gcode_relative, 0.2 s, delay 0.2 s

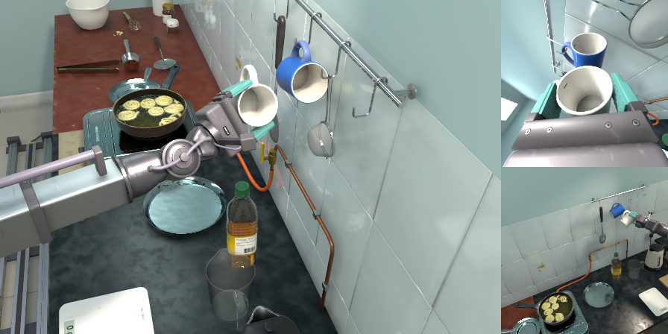R 815 238 584, 88 42 20, 38 -40 -83, 79. Base. Camera 573 -504 1084, 24 73 -64, 96 -29 2

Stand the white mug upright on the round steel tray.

G91 G1 X-4.9 Y51.1 Z-11.0 A-3.6 B2.4 C0.5 S69.7
